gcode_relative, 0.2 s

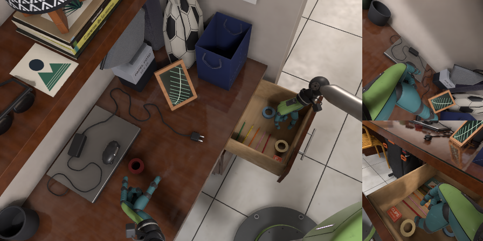R 468 -201 181, -39 23 -89, 57 82 -4, 16, tips 15 25 124, 15 69 125, 6 43 74, -10 40 66, -21 39 60. L 468 389 536, 74 -65 -19, -55 -74 40, 72, tips 15 12 123, 15 -106 124, 6 -43 74, -10 -40 66, -22 -39 59. Camera 189 307 1447, 38 -11 -92, -49 -87 -10

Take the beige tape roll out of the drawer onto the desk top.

T1 G91 G1 X-11.5 Y9.9 Z-35.4 A-4.7 B-0.5 C6.2 S16.2
T2 G91 G1 X0.0 Y0.0 Z0.0 A0.0 B0.0 C0.0 S71.5
